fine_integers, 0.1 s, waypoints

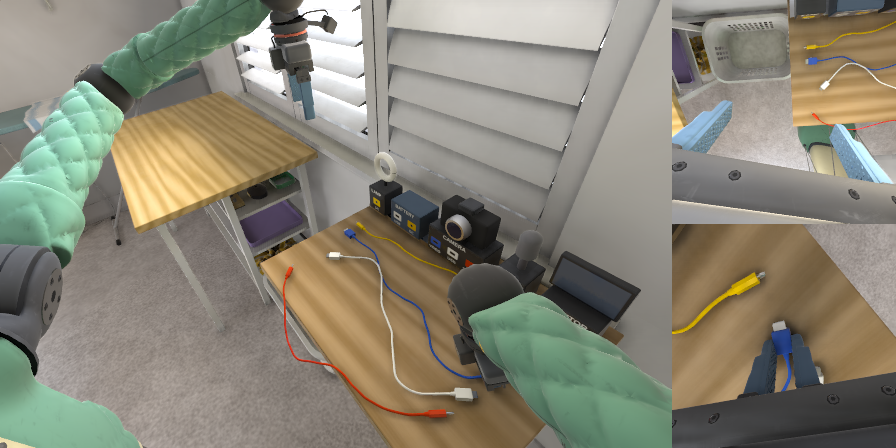R 716 41 15, 20 -5 -98, -25 -97 0, 18. L 573 549 331, 0 0 -100, 0 -100 0, 110. Camera 459 -151 575, 16 76 -64, 95 -30 -12
71584,4112,1545,30753,-3842,3185,1811,57256,54873,33116,31409,10,-22,11000

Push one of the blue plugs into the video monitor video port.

71719,4049,2146,30776,-3893,3063,1,57592,54250,32763,31417,10,-10,11000
